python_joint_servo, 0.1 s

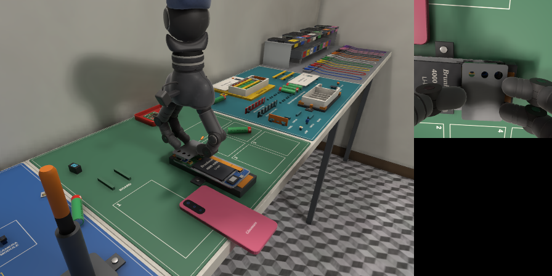R joints 122 15 -112 102 -71 27 150, 716 44 40, 0 -1 -100, 89 45 0, 36, tips 0 -29 158, 15 29 160, -15 29 160. Torso joints 461. Base. Camera 246 230 349, 79 -38 -49, -43 -90 1
arm.servo_j([2.134, 0.257, -1.949, 1.787, -1.242, 0.480, 2.610])
arm.gripper.move(0.036)
arm.move_thumb(0.000, -0.029, 0.158)
arm.move_index(0.015, 0.029, 0.160)
arm.move_middle(-0.015, 0.029, 0.160)
torso.move(0.461)
base.move(0.000, 0.000, 0.000)

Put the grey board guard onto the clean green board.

arm.servo_j([2.125, 0.258, -1.950, 1.790, -1.239, 0.471, 2.613])
arm.gripper.move(0.021)
arm.move_thumb(0.000, -0.023, 0.156)
arm.move_index(0.015, 0.024, 0.159)
arm.move_middle(-0.015, 0.024, 0.159)
